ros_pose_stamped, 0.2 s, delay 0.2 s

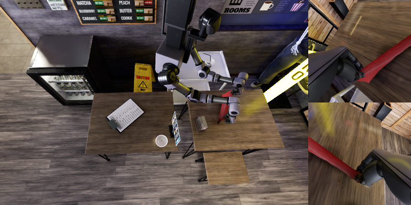R 598 -139 889, -40 2 -91, 91 4 -40, 0, tips 14 37 124, 21 50 126, 5 52 126, -11 47 122, -28 48 110. L 599 136 888, -41 -1 -91, -91 4 41, 0, tips 14 -37 125, 21 -51 126, 5 -52 126, -11 -47 122, -28 -48 109. Base. Camera 215 -866 2200, -17 41 -90, 91 41 2
right_pose: {position: {x: 0.5984, y: -0.1389, z: 0.8889}, orientation: {x: -0.678, y: -0.705, z: 0.137, w: 0.154}}
right_gripper: {position: 0.0000}
right_thumb: {thumb_x: 0.0144, thumb_y: 0.0366, thumb_z: 0.1239}
right_index: {index_x: 0.0207, index_y: 0.0503, index_z: 0.1256}
right_middle: {middle_x: 0.0050, middle_y: 0.0516, middle_z: 0.1257}
right_ring: {ring_x: -0.0108, ring_y: 0.0472, ring_z: 0.1220}
right_little: {little_x: -0.0283, little_y: 0.0484, little_z: 0.1095}
left_pose: {position: {x: 0.5990, y: 0.1359, z: 0.8879}, orientation: {x: 0.679, y: -0.704, z: -0.140, w: 0.153}}
left_gripper: {position: 0.0000}
left_thumb: {thumb_x: 0.0145, thumb_y: -0.0366, thumb_z: 0.1249}
left_index: {index_x: 0.0207, index_y: -0.0509, index_z: 0.1257}
left_middle: {middle_x: 0.0050, middle_y: -0.0517, middle_z: 0.1258}
left_ring: {ring_x: -0.0107, ring_y: -0.0470, ring_z: 0.1219}
left_little: {little_x: -0.0282, little_y: -0.0479, little_z: 0.1095}
base: {forward: 0.0000, left: 0.0000, turn_left: 0.000}

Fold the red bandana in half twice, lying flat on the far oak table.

right_pose: {position: {x: 0.6196, y: -0.1394, z: 0.8527}, orientation: {x: -0.680, y: -0.708, z: 0.126, w: 0.142}}
right_thumb: {thumb_x: 0.0184, thumb_y: 0.0642, thumb_z: 0.1119}
right_index: {index_x: 0.0196, index_y: 0.0327, index_z: 0.1174}
right_middle: {middle_x: 0.0050, middle_y: 0.0426, middle_z: 0.1209}
right_ring: {ring_x: -0.0103, ring_y: 0.0477, ring_z: 0.1219}
right_little: {little_x: -0.0285, little_y: 0.0486, little_z: 0.1095}
left_pose: {position: {x: 0.6201, y: 0.1361, z: 0.8516}, orientation: {x: 0.683, y: -0.705, z: -0.125, w: 0.141}}
left_thumb: {thumb_x: 0.0185, thumb_y: -0.0676, thumb_z: 0.1111}
left_index: {index_x: 0.0196, index_y: -0.0337, index_z: 0.1184}
left_middle: {middle_x: 0.0050, middle_y: -0.0439, middle_z: 0.1216}
left_ring: {ring_x: -0.0112, ring_y: -0.0474, ring_z: 0.1217}
left_little: {little_x: -0.0287, little_y: -0.0478, little_z: 0.1095}
base: {forward: -0.0001, left: 0.0000, turn_left: 0.000}
